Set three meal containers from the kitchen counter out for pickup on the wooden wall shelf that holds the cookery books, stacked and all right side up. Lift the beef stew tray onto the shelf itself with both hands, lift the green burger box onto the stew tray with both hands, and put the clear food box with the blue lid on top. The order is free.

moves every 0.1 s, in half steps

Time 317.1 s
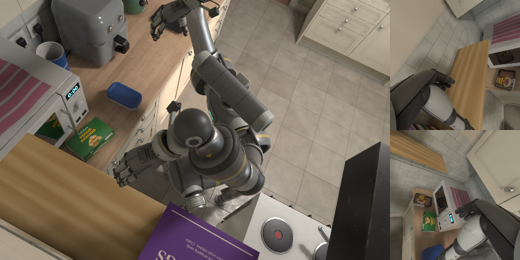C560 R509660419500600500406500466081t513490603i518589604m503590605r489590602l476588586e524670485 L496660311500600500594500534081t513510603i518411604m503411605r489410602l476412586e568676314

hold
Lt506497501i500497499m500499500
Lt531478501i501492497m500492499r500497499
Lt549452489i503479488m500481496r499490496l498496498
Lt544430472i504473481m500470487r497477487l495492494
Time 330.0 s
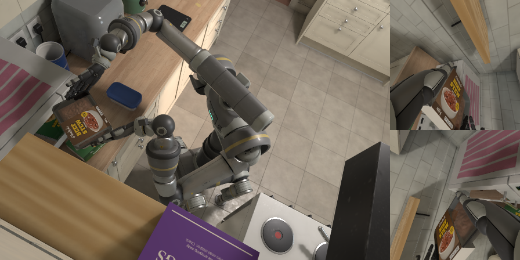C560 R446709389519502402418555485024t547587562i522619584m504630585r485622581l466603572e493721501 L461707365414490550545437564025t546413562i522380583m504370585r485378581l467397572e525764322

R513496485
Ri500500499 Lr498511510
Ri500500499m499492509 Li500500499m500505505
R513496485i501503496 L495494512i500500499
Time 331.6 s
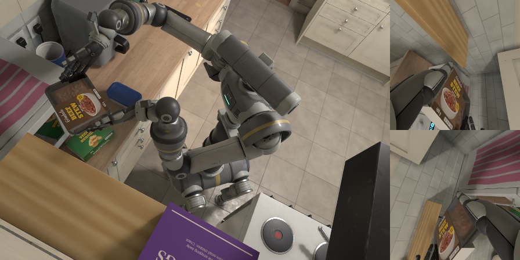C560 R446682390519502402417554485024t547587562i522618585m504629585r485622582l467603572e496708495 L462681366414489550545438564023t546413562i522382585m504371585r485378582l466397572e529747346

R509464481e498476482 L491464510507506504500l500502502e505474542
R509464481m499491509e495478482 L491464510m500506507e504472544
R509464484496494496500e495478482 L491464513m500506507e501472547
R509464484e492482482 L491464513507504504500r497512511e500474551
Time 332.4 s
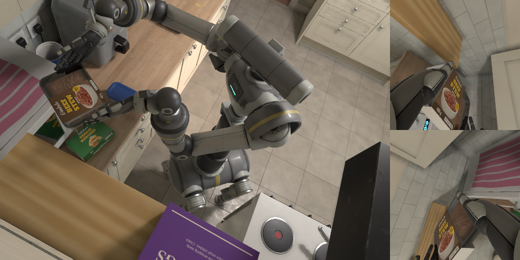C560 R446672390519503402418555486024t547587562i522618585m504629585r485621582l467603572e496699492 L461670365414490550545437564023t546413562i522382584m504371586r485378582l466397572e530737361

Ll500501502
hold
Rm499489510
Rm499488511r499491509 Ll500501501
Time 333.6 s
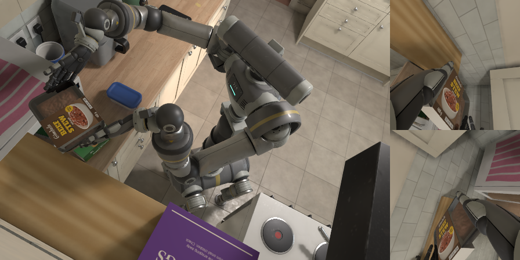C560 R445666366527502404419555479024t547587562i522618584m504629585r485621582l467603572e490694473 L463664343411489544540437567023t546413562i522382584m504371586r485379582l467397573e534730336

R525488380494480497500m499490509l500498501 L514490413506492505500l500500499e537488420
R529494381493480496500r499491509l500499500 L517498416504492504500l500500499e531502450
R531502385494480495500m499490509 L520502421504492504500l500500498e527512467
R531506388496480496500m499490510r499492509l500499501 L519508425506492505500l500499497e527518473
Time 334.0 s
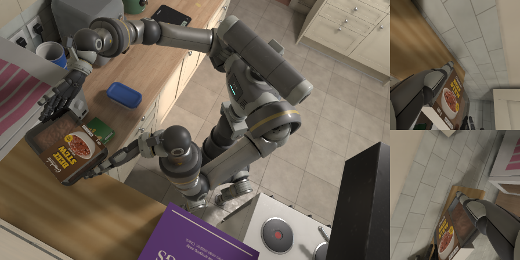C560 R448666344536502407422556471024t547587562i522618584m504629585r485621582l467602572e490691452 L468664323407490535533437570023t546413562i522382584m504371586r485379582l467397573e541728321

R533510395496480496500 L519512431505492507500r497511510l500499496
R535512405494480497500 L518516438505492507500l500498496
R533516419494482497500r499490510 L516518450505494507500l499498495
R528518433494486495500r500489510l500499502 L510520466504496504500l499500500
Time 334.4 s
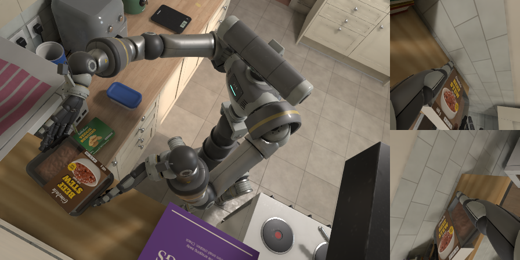C560 R452670328545502411425556464024t547587562i522618584m503629586r485621583l466602572e493690435 L473668308404489527527437573024t546413562i522381584m504371585r485378582l466395568e548732316

R526518451494488495500 L505522480504498504500l500501502
R522518466496490496500l500500501 L498520493i500500499
R520516478m500491509r499492507 L494520503l501501502
R519514485 L492516509
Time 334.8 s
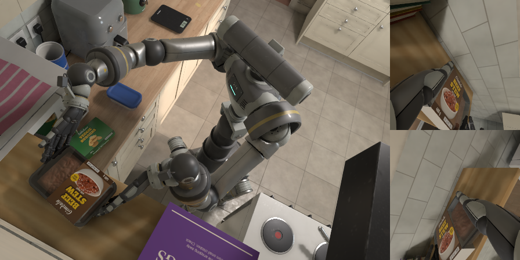C560 R452674324546501411426556462024t547587562i522619584m504628586r485621583l466603572e495692429 L474673304404490524525437574023t546413562i522383586m504371585r485378581l467396571e551736315

R519512488r499493506l501500500 L491514510i501497496
R519506488 L491510510l500501501
R516502488r499493507l501500500 L492506509r496512511
R512500489m498491508r499492507 L493502505i500497496
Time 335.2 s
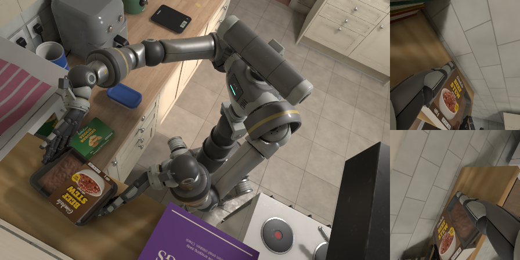C560 R452676324546501411426556462023t547587562i522619584m505628587r486621583l467603572e495694430 L475674304404489524525438574023t546413562i523382585m504372586r486379582l467397571e552738315

R507498493i500502497r499493507 L497500500l500501502
R497496494r499493507l500500499 L501500493l500500501
R490494499r499493507 L505500488r497510509e510504492
R485494502m499495505r500495505l499502498 L509498484
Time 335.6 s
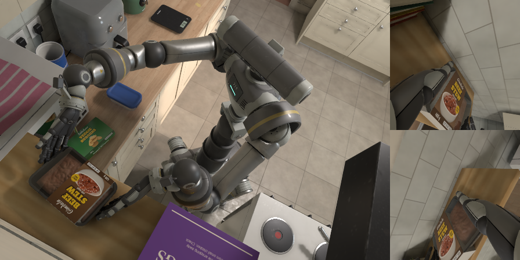C560 R449676324548500412427556460021t547587562i522618584m502623591r484616587l467602574e496693427 L476674302404488526527437573021t546413562i522382584m503376591r481384588l467397572e553738314

R485494505m500497503 L511496485r499508506l500499498
R489496506r501499500 L508496488m501496496r501506505
R493500505m501503497r501504497l500501498 L504500493m501495495r501502502
R496500502m501506494r501507494 Lm501495495r502500500l500499499
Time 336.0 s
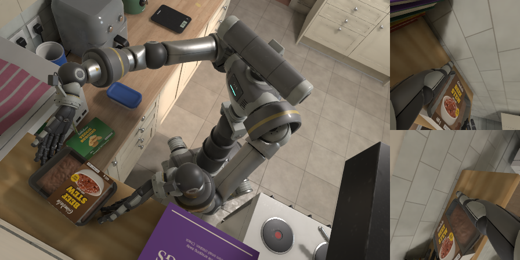C560 R447675325549499413428556459021t547587562i522618584m503623591r485617587l466604571e497691425 L477674300404487526528437572022t546413562i522382584m504373588r482390592l467397573e554738312

Rm501506494r500506494l500499500 Lr502498498
Rm501505496l500499501 L501500499r503493494
Rr500500499 Lr503491492l499499498
R500500500m500501499r500499500 Lr502491492
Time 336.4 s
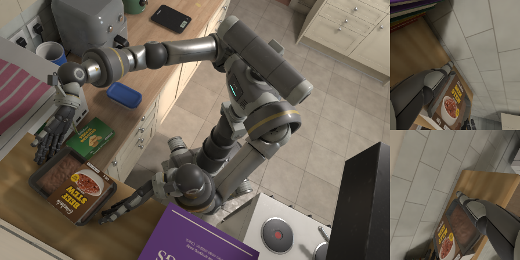C560 R447675325549499413428556459024t547587562i522618584m504629586r485619586l467603571e497690424 L477674300404487526529437572023t547413562i522382584m504372586r485382586l467397572e554738312

Rm500500499r500503497
L500498500l500499499
R499498501m500501498
R499494504m500499500r500500499 L504496501l500499499
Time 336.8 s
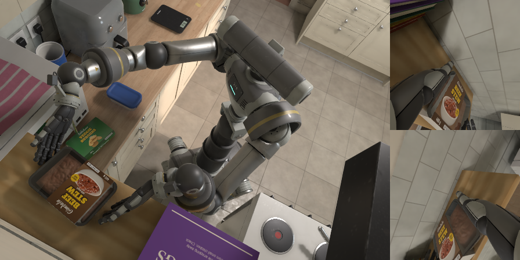C560 R447675325549499413428556459023t547587562i522619584m504627589r485621583l467603572e497690424 L477673300404487526528437572023t546412562i522382584m504372586r485378582l466396571e554738312

R502492507r500500499 L506494503l500499498
R507492517m500499500 L513490512
R510492528m500504495r500499500 L520490523
R519492544m500505494r500503496 L529492537l500499499
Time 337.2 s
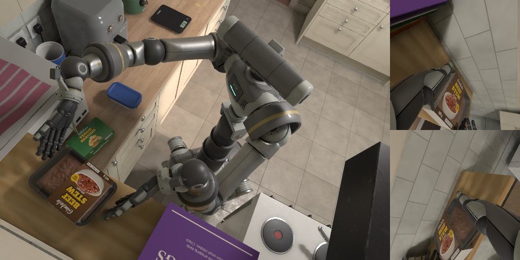C560 R449673330549499413428556459022t547587562i522619584m504624591r486618587l467603572e495692430 L481672303404487526528437572023t546412562i522381584m504372586r485378582l467397572e554738312

R528496555i500500499 L536496549
R536500568 L544498561l500499499
R539502573 L546502568l500499498
R535508572501498501500i501503496 L536510573
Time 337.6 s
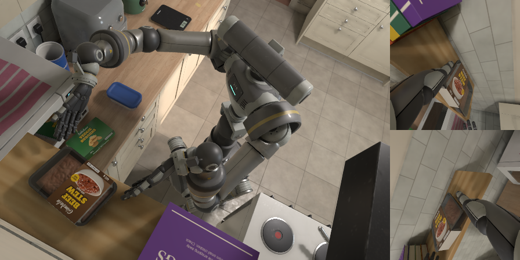C560 R457673344548499412428556459021t547587562i522617586m504626589r486619585l467603572e490698449 L490672317404487526528437572023t546412562i522381584m504372586r485378582l467396571e553740315

R530516565503498503500 L522520574e495516517
R520526556502500504500 L504532573l499499499e497524521
R510536549503500506500i500503496r500499500 L491544573l499499499
R501544544506500505500r500502497 L476554575i500500499
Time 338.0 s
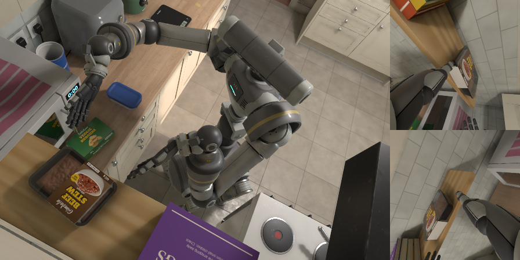C560 R460680356548502412426555461022t547587562i522618585m504626589r486618586l467603572e489703465 L491680333404487526528437572023t546412562i522381584m504372586r485378582l466396571e552745320

R495550538506500505500 L466560577l500499498
R493554534507500507500 L460564577e506544544
R493554534506500508500 L460566577i500497496e508542542
R493554534506500508500 L461566576l500499499e508540545
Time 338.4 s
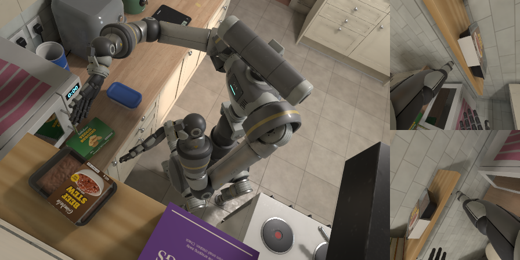C560 R459692364547509412423553464022t547587562i522618584m504626589r486619586l467603572e490709473 L482694350404487526528437572023t546412562i522383586m504372586r485378582l467397572e553754330

R492554536506502505500 L461564576l500499499e507536546
R492552536506502505500 L460564577e507532546
R495554536507502507500 L460566577l500499498e508530548
R496552534506500508500 L463564574e507526546
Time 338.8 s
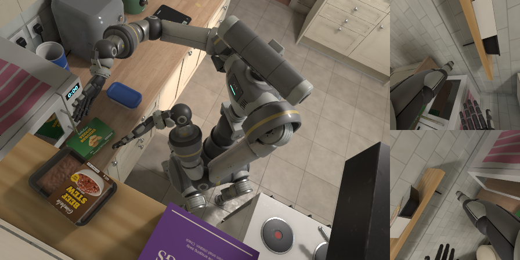C560 R457703372546516412420551468022t547587562i522618584m504626589r486619586l467603572e493713481 L474708367404487526528437572023t546412562i522382585m504372586r485378582l467396571e554762340

R495548533505500507500 L464560570e505522545
R493544529504502504500 L469552561l500499499e504518541
R496534523504502504500 L474542549l500499499e503512532
R497524516 L482530535e502508521
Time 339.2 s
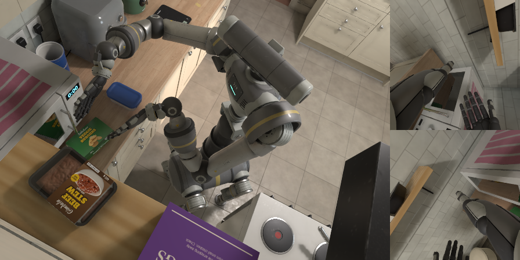C560 R456712378544520413418549470022t547587562i522618584m504626589r486619586l467603572e495717487 L467718379404487526528437572023t546412562i522382585m504372586r485378582l467396571e555766349

R498516509503500503500 L488518522l499499498e499504513
R499508504 L495510509
hold
Ll500499499
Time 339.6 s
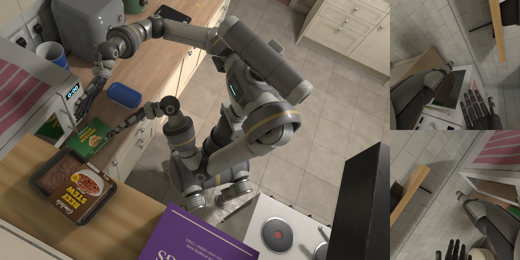C560 R456714379544521413418548470022t547587562i522618584m504626589r486619586l467603572e496718488 L466720381404487526528437572023t546412562i522382585m504372586r485378582l466397572e555766350

Ll500499499
L500500500
Ll500499498
R500504500 L500502500e505512521
R500514500e501524496 L501512501e521540570
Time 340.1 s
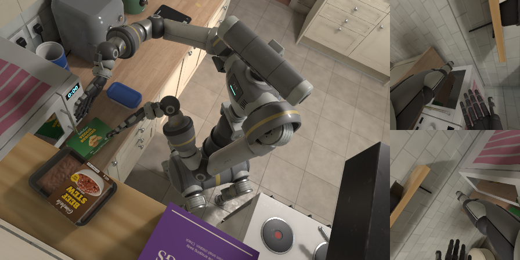C560 R456714378544521413418548470022t547587562i522618584m504626589r486619586l467603572e496718488 L466720381404487526529437572023t546412562i522382585m504372586r485378582l467397572e556767352

R500530500e501546493 L500528503l500499499e531564612
R499544501e501558493 L499546501l500499499e536568624
R497556500e501562496 L499558499e537562620
R499554499e498560496 L497554497l500499498e528550601
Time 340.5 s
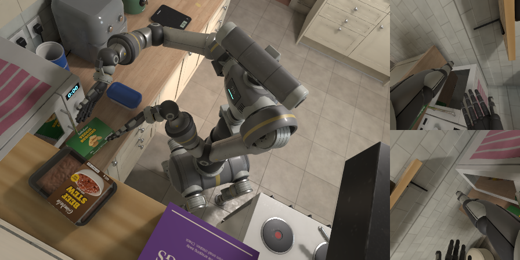C560 R456723379544521413418548470022t547587562i522618584m504626589r486619586l467603572e496729487 L466729381404487527529437572023t546412562i522382584m504372586r485378582l467396571e564781377

R499548499e497556497 L499548499e517540583
R499544499e494552497 L500544500e510536566
R499544499500500497500e493552499 L500542500l500499499e504538541
R500542500e492552500 L499540499l500499499e497542516
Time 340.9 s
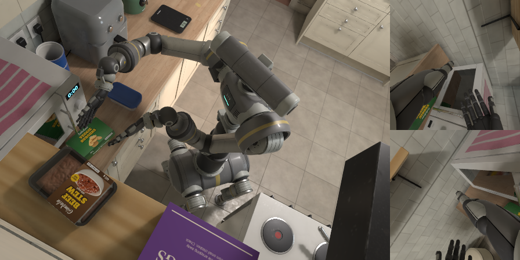C560 R455733378544521413418549470022t547587562i522618584m504626589r486619586l467603572e495741487 L466739381404487526529437572023t546412562i522382584m504372586r485378582l467397572e566790391

R500532500500500500500e489550501 L500532497e489542503
R501514501500500503500e489538501 L503516500l499499498e483532501
R504498501e493518499 L503500503e489514501
hold
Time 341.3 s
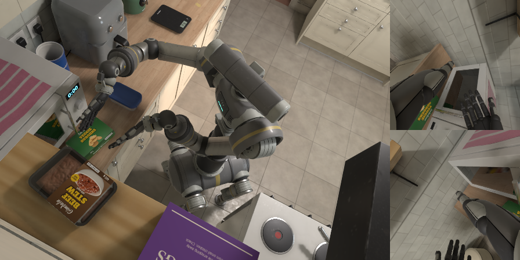C560 R455737379544521413418548470022t547587562i522618584m504626589r486619586l467603572e493749487 L466744381404487526528437572023t546412562i522382584m504372586r485378582l467397572e564796391

Ll500499499
Ll500499499
hold
R499506501 L497506500499500499500l500499498
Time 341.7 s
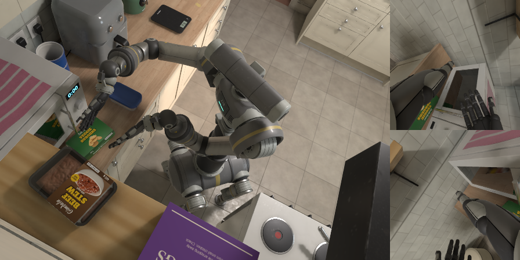C560 R456737379544521413418548470022t547587562i522618584m504626589r486619586l467603572e493749487 L466743381404487526528437572023t546412562i522382584m504372586r485378582l466396571e564796391

R499512507 L494510503497498497500e496502486
R497526516503500503500 L488522505495498493500e493506469
R494542527505502507500 L478538507492498488500l500499499e486506450
R492558539506502508500 L471552511489498482500l500499499e478504435
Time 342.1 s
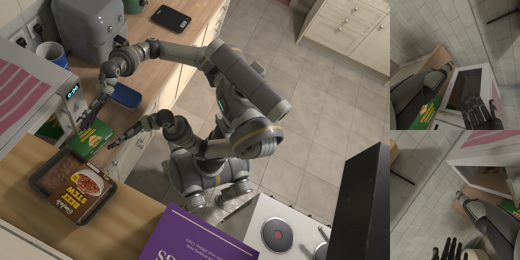C560 R455743382543524413416547472022t547587562i522618584m504626589r486619586l467603572e495751490 L463748382404493525524438575023t546412562i522382584m504372586r485378582l467397572e562797385

R491572549509502508500 L467564516486496477500e472500426
R490586556510502509500 L467574524485496475500l499499498e468492428
R489590560509502511500 L472578534483496474500e466486437
R489592560511502512500 L480578544482496473500e462478452
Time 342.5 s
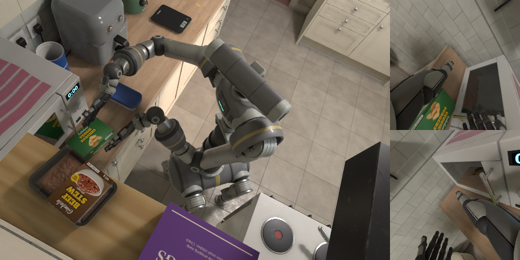C560 R453760393540533414413542476022t547587562i522618584m504626589r486619586l467603572e502755499 L457764387403513522511444582023t546412562i522381584m504372586r485378582l466397572e556796370

R489592560511502512500 L487578553482496473500l500499499e460472467
R489592560512502511500 L493576558483496474500l500499499e456468480
R489590560510502509500 L496572558483496474500e456464492
R490580553509502511500 L497566554485496475500l500499498e458462502
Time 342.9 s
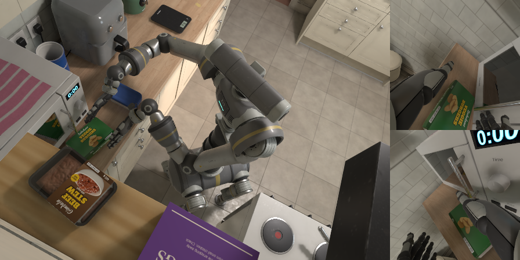C560 R451780407535543417409537480022t547587562i522618584m504626589r486619586l467603572e509758507 L455781399407534515498455589023t546412562i522381584m504372586r485378582l466396571e547789365

R492566544508502510500 L498554547489498479500e461464508
R495552533506502505500 L499540537492498485500e469470510
R496534523504502504500 L498528523494498489500l500499499e479480508
R498518511 L499516513l500499499e489488506
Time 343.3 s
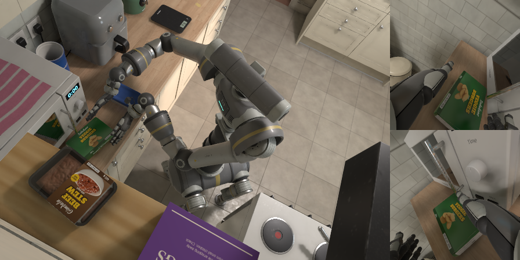C560 R449792414532548418407532483022t547587562i522618584m504626589r486619586l467603572e513759510 L455791407412546510491462592023t546412562i522381584m504372586r485378582l467397572e540782367

R500508503
Li500500499l500499498
L500502500500500497500
hold
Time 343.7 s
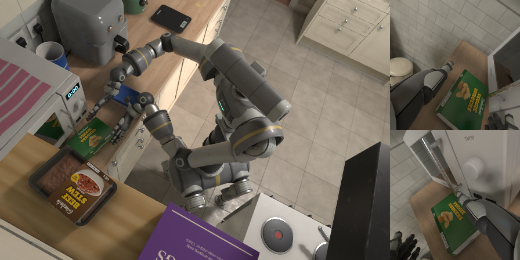C560 R449793415531548418407532483022t547587562i522618584m504626589r486619586l467603572e513760510 L455792407412547510490462592023t546412562i522383585m504372586r485378582l467397572e539782368

Li501497496l500499499
R497500500 L499500499
R490502496 L490502496l500499499e493494493
R481508491 L478508494500502500500l499499498e485484489
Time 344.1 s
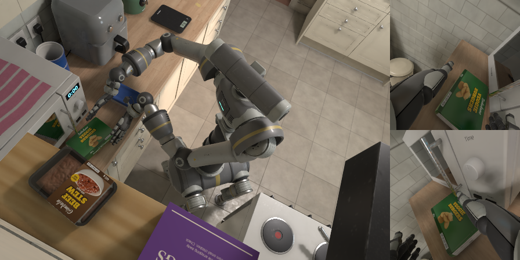C560 R448793415531548418407532483022t547587562i522618584m504626589r486619586l467603572e513760510 L454792407412547510490462592023t546412562i522382585m504372586r485378582l467396571e539781367

R471516487 L468514490e481478485
R468522485500502500500 L462520485e482476490
R466530480 L461530484l500499499e489486498
R469534480 L462534485500502500500l500499499e497494506
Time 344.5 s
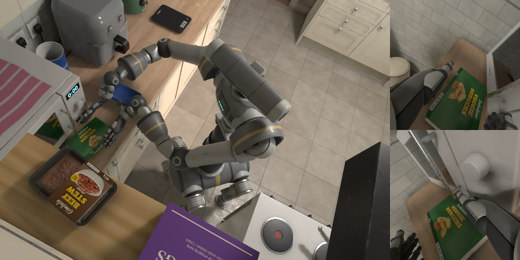C560 R441798411531548418407532484022t547587562i522618584m504626589r486619586l467603572e509764503 L446797404412547511491462592023t546412562i522382585m504372586r485378582l466397572e535777366

R479536481 L471536487e503502511
R491532483 L478532491l500499498e505504512
R501526484499502499500 L484526497501502501500e503506511
R505516486498502496500 L489516498502504504500
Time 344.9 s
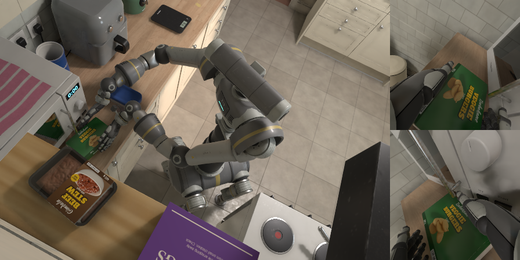C560 R439805407531548418407533484022t547587562i522618584m504626589r486619586l467603572e508768497 L441804402412547512492462592023t546412562i522382585m504372586r485378582l467397572e536777368

R512504487494502492500 L497504497505508507500l500499499
R521494486488504486500m500503496 L508496491509514511500l500499499
R528490487485506481500r499503496 L519492485512518514500
R526486489480508477500m500502496r499503496 L527490479515522516500l500499498
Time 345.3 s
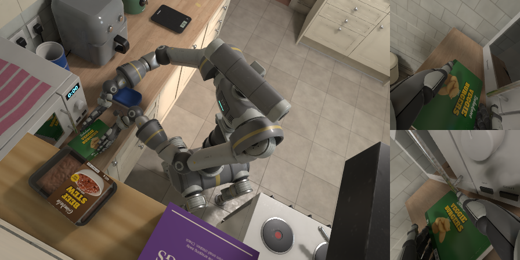C560 R442804405532539413410540484023t547587562i522618584m504628587r486620584l467603572e509769498 L442803401411539522503457590024t546412562i522382585m504370584r485378582l467396571e539782361

R526486489478508477500m500502496r499502496 L531490477516526518500r500499499e553542432
R526488489476506479500r500502497 L529490477515524516500e558542447
R524490489479504481500m500501497r500501497 L523492483515520513500r500500499l499500500e552536466
R518492489484502485500m500501497r500501497 L514494491512516511500m500503503r500501501l500501501e540528482
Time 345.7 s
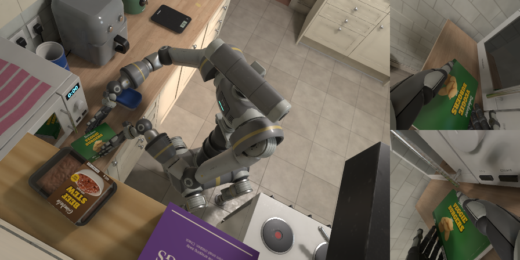C560 R447801403531520407416551483024t547587562i522618584m503629585r485622581l466604571e512771500 L448801396412526540523449583024t546412562i522382584m504369583r485376580l467396571e551790349

R516496488490500491500m501500497r500498501 L504496498507512507500m500504504r500502502l499500500e525518496
R514498488494500495500m501498500r500499499 L499498504504506504500m499504505l500501501
R511498488m501498499r500497501 Lm499503504r499503502l499500500
R508498488 L496496510
